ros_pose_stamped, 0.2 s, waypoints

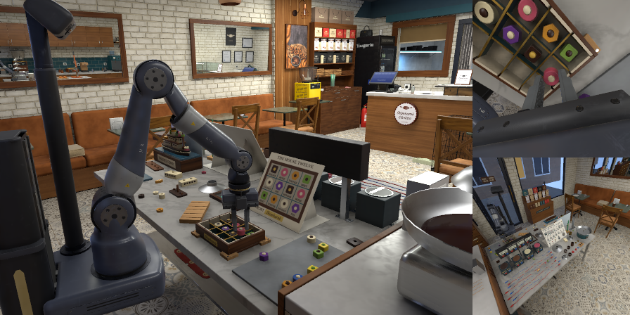R 429 -28 69, 0 0 -100, 95 -31 0, 26. Base. Camera 19 -913 561, 40 88 -26, 91 -42 -3
pose: {position: {x: 0.4285, y: -0.0284, z: 0.0690}, orientation: {x: 0.809, y: 0.588, z: 0.002, w: 0.000}}
gripper: {position: 0.0260}
base: {forward: 0.0000, left: 0.0000, turn_left: 0.000}

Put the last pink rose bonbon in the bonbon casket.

pose: {position: {x: 0.4290, y: -0.0291, z: 0.0697}, orientation: {x: 0.809, y: 0.587, z: 0.002, w: 0.000}}
gripper: {position: 0.0240}
base: {forward: 0.0001, left: -0.0002, turn_left: 0.000}
